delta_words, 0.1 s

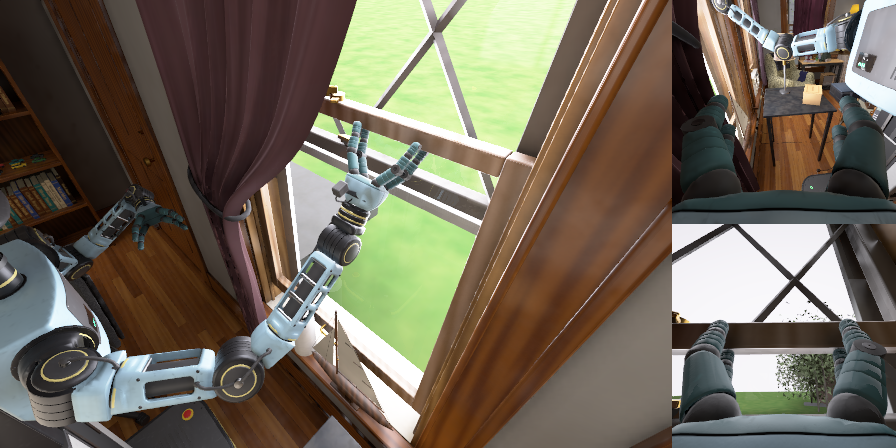R 97 254 548, 41 -81 42, 72 0 -70, 112, tips 19 -66 131, 19 66 131, -19 67 131, -19 -68 130. L -534 625 715, 64 7 -76, -77 4 -64, 112, tips 19 66 131, 19 -66 131, -19 -66 131, -19 66 131. Camera 1788, 0 64 77, 100 0 0

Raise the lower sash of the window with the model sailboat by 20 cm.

R up 61 tipright 1m500499501r500505502 L down 1 away 1
